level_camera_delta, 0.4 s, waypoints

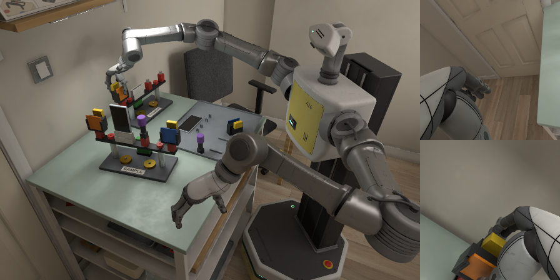R -425 669 1248, -1 100 0, -89 -1 46, 55, tips 13 16 134, 26 87 135, 8 88 135, -11 46 61. L -24 639 519, 0 100 0, 97 0 25, 104, tips 9 10 133, 25 -112 135, 6 -113 135, -11 -113 131. Base. Camera 872, 0 61 79, 100 0 0

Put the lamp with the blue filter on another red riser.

R499500500500500500509t499495500i500504500m499503500r500498509 L500500500 B500500500
